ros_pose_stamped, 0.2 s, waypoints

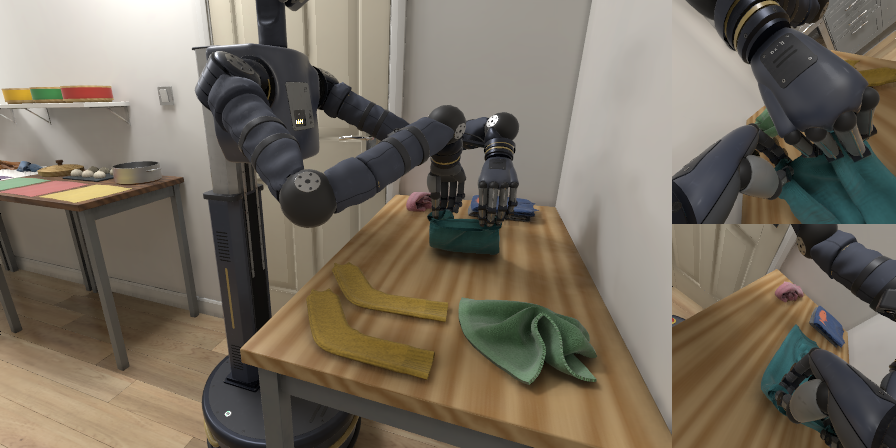R 478 -50 915, 0 -9 -100, 0 100 -9, 0, tips 15 44 122, 16 59 126, 3 55 124, -13 51 122, -27 52 109. L 583 -51 912, 0 -10 -100, 1 100 -10, 0, tips 17 -44 122, 20 -59 125, 4 -59 126, -13 -52 122, -28 -55 109. Base. Camera 569 -894 1172, -35 88 -32, 93 37 -2
right_pose: {position: {x: 0.4782, y: -0.0500, z: 0.9145}, orientation: {x: -0.001, y: -0.999, z: 0.044, w: 0.001}}
right_gripper: {position: 0.0000}
right_thumb: {thumb_x: 0.0153, thumb_y: 0.0439, thumb_z: 0.1217}
right_index: {index_x: 0.0160, index_y: 0.0591, index_z: 0.1258}
right_middle: {middle_x: 0.0034, middle_y: 0.0554, middle_z: 0.1245}
right_ring: {ring_x: -0.0126, ring_y: 0.0510, ring_z: 0.1220}
right_little: {little_x: -0.0272, little_y: 0.0524, little_z: 0.1091}
left_pose: {position: {x: 0.5833, y: -0.0515, z: 0.9119}, orientation: {x: 0.003, y: 0.999, z: -0.049, w: 0.001}}
left_gripper: {position: 0.0001}
left_thumb: {thumb_x: 0.0168, thumb_y: -0.0440, thumb_z: 0.1215}
left_index: {index_x: 0.0195, index_y: -0.0590, index_z: 0.1255}
left_middle: {middle_x: 0.0042, middle_y: -0.0592, middle_z: 0.1258}
left_ring: {ring_x: -0.0126, ring_y: -0.0524, ring_z: 0.1216}
left_little: {little_x: -0.0279, little_y: -0.0545, little_z: 0.1091}
base: {forward: 0.0000, left: 0.0000, turn_left: 0.000}

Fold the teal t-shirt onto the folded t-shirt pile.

right_pose: {position: {x: 0.4796, y: -0.0276, z: 0.9294}, orientation: {x: 0.000, y: -0.999, z: 0.053, w: 0.004}}
right_thumb: {thumb_x: 0.0189, thumb_y: 0.0680, thumb_z: 0.1094}
right_index: {index_x: 0.0195, index_y: 0.0373, index_z: 0.1171}
right_middle: {middle_x: 0.0043, middle_y: 0.0477, middle_z: 0.1208}
right_ring: {ring_x: -0.0126, ring_y: 0.0509, ring_z: 0.1220}
right_little: {little_x: -0.0272, little_y: 0.0523, little_z: 0.1091}
left_pose: {position: {x: 0.5849, y: -0.0300, z: 0.9267}, orientation: {x: 0.003, y: 0.998, z: -0.059, w: -0.002}}
left_gripper: {position: 0.0000}
left_thumb: {thumb_x: 0.0197, thumb_y: -0.0688, thumb_z: 0.1085}
left_index: {index_x: 0.0202, index_y: -0.0406, index_z: 0.1182}
left_middle: {middle_x: 0.0048, middle_y: -0.0483, middle_z: 0.1208}
left_ring: {ring_x: -0.0125, ring_y: -0.0515, ring_z: 0.1213}
left_little: {little_x: -0.0280, little_y: -0.0545, little_z: 0.1091}
base: {forward: 0.0001, left: 0.0000, turn_left: 0.000}
